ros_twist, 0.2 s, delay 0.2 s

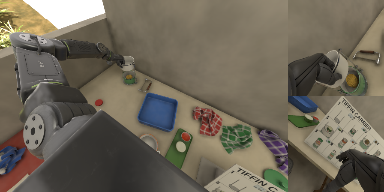R 60 -399 917, 0 0 -100, 100 0 0, 81, tips 13 -10 103, 18 89 104, 3 90 105, -11 90 102, -24 88 86. L 514 526 999, 12 -2 -99, -95 29 -12, 0, tips 15 -33 104, 18 -44 106, 4 -40 104, -11 -39 102, -22 -43 91. Base. Head 35 55. Camera 111 42 1474, 47 33 -82, 57 -82 0

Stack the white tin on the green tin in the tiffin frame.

right_twist: {linear: {x: 0.000, y: 0.000, z: 0.000}, angular: {x: 0.00, y: 0.00, z: 0.00}}
right_gripper: {position: 0.081}
right_thumb: {thumb_x: 0.000, thumb_y: 0.000, thumb_z: 0.000}
right_index: {index_x: 0.000, index_y: 0.000, index_z: 0.000}
right_middle: {middle_x: 0.000, middle_y: 0.000, middle_z: 0.000}
right_ring: {ring_x: 0.000, ring_y: 0.000, ring_z: 0.000}
right_little: {little_x: 0.000, little_y: 0.000, little_z: 0.000}
left_twist: {linear: {x: 0.000, y: 0.001, z: -0.018}, angular: {x: 0.00, y: 0.00, z: 0.00}}
left_gripper: {position: 0.000}
left_thumb: {thumb_x: 0.000, thumb_y: 0.000, thumb_z: 0.000}
left_index: {index_x: 0.000, index_y: 0.000, index_z: 0.000}
left_middle: {middle_x: 0.000, middle_y: 0.000, middle_z: 0.000}
left_ring: {ring_x: 0.000, ring_y: 0.000, ring_z: 0.000}
left_little: {little_x: 0.000, little_y: 0.000, little_z: 0.000}
cmd_vel: {linear: {x: 0.000, y: 0.000}, angular: {z: 0.00}}
head: {pan: 0.00, tilt: 0.00}
